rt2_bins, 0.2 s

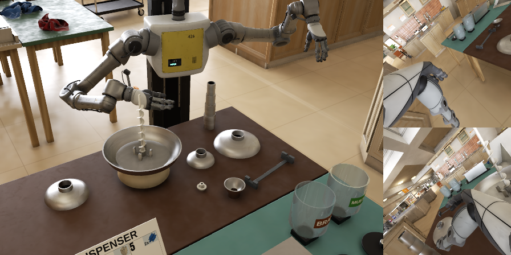R 458 -188 213, -1 97 -24, 100 3 5, 83, tips 10 1 134, 25 101 136, 7 101 135, -11 44 71. L 386 575 293, 0 0 -100, -100 0 0, 104, tips 9 10 133, 25 -112 135, 7 -113 135, -11 -113 131. Base. Camera 1855 -613 1022, -78 30 -55, 35 94 2

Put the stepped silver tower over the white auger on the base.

0 120 165 123 122 132 139 48 128 128 128 128 128 128 128 128 128 128 128 128 128 128 128 128 128 128 0 128 128 128 128 128 128 128 128 128 128 128 128 128 128 128
